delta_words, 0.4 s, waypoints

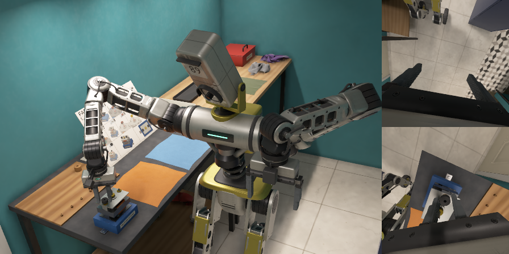R -368 842 1056, 0 100 0, -99 0 -13, 30. L 171 635 763, 0 100 0, 89 0 -46, 110. Base. Camera 970, -3 47 88, 100 7 0

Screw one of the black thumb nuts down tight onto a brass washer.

R near 1 ccw 48 L right 0 B500500500
